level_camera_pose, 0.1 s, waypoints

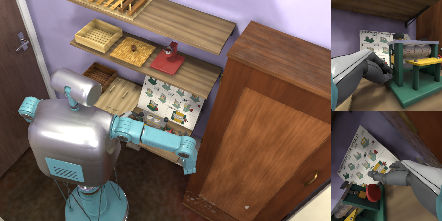R 187 1474 1000, -70 0 72, 69 26 67, 65, tips 67 42 114, 24 123 114, 4 120 123. L -56 1487 1120, 83 56 -4, -38 50 -78, 0, tips 14 -40 123, 22 -49 125, 4 -49 125. Base. Camera 1534, 6 77 63, 100 -8 0
R547869500430500572569526567065t500500500i500500500m500500500 L486872530583556496462550422000t500500500i500500500m500500500 B500500500

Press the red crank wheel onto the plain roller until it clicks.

R547869500429500571568526568027t490562460i502516487m501532480 Lt501497499i500501499m500501499
